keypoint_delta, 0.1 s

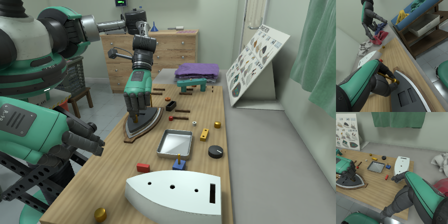R -192 211 292, -4 80 59, 96 20 -19, 96, tips 15 -9 124, 23 102 126, 7 103 125, -10 40 66, -21 39 60. L -114 292 524, -3 100 -4, 14 4 99, 2, tips 15 -34 124, 17 -58 126, 6 -45 63, -10 -42 56, -22 -42 51. Base. Camera 364, -2 48 88, 100 4 0

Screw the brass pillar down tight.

R499500500t500500500i500502500m500500500r500500500l500500500 L500500497501500500488501514t505476491i504525488m500501501r500500500l500500500 B500500500
